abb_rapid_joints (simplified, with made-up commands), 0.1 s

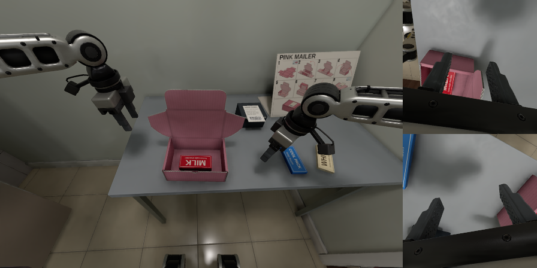R joints 95 62 -110 118 86 -69 16, 388 -236 122, 5 10 -99, -64 77 4, 81. L joints 104 51 -107 101 101 -80 -44, 451 228 199, -1 -7 -100, 100 -2 0, 50. Torso joints 463. Base. Head 0 49. Camera 118 0 513, 66 0 -75, 0 -100 0
T_ROB_R: MoveAbsJ [95.2,62.2,-109.8,118.0,85.7,-68.9,15.9], v10, fine, tool0;
T_ROB_R: g_MoveTo 80.7;
T_ROB_L: MoveAbsJ [104.4,51.2,-106.9,101.1,100.8,-80.0,-43.6], v10, fine, tool0;
T_ROB_L: g_MoveTo 50.5;
Set_torso [462.5];
Set_base [0.0,0.0,0.0];
Set_head [0.1,48.6];

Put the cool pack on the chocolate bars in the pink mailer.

T_ROB_R: MoveAbsJ [93.7,66.2,-110.0,112.3,86.1,-69.9,18.3], v400, fine, tool0;
Set_base [0.1,0.0,0.0];
